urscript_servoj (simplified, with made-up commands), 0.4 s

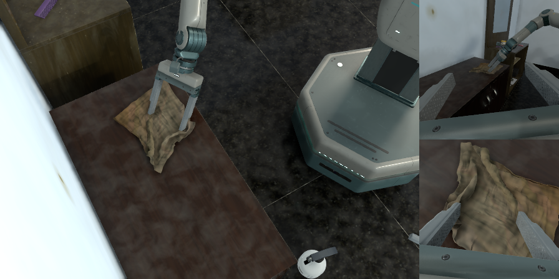R joints -54 112 20 105 -123 23 56, 635 -526 530, 59 4 -80, 6 -100 -1, 103. L joints 47 41 -22 92 -52 73 -42, 630 176 807, 4 -100 -7, -98 -5 21, 128. Torso joints 349. Camera 1133 -57 1664, -40 -25 -88, -55 83 1
right: servoj([-0.9347, 1.9551, 0.3513, 1.8387, -2.1521, 0.4023, 0.9777])
right: rq_move(51)
left: servoj([0.8272, 0.7229, -0.3806, 1.6078, -0.9021, 1.2726, -0.7372])
left: rq_move(0)
set_torso([0.349])

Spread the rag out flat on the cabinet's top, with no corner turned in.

right: servoj([-0.9608, 1.9614, 0.3882, 1.8665, -2.1833, 0.4362, 1.0244])
right: rq_move(5)
